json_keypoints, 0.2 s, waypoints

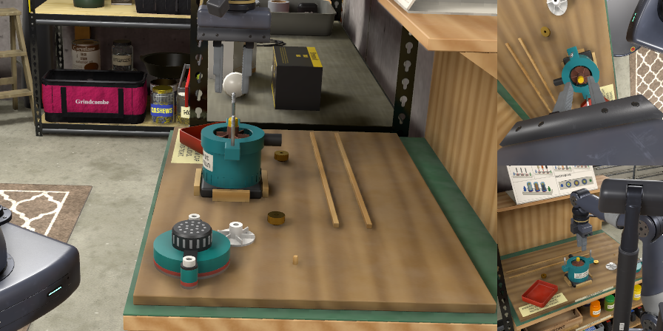R 360 313 198, 0 -1 -100, -84 -55 1, 31. Camera 1040 -715 525, -50 79 -35, 84 54 3
{"arm": {"points": [360.0, 314.4, 317.9, 381.1, 326.6, 197.7, 338.9, 298.8, 198.1]}}

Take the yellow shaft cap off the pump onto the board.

{"arm": {"points": [354.8, 328.1, 303.7, 375.7, 341.1, 183.6, 333.5, 313.4, 183.9]}}
